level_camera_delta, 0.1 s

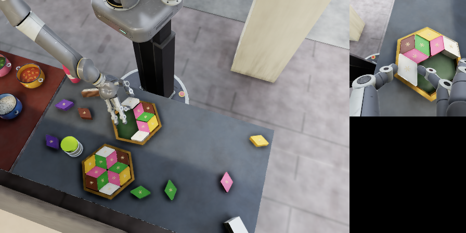R -206 1152 585, 58 80 -13, -22 0 -98, 45, tips 0 -36 176, 30 119 162, 0 32 178, -30 118 163. Camera 2034, 1 92 40, 100 -2 0

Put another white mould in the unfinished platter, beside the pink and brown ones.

R500506500500500500485t500502500i500500500m500496499r500502499
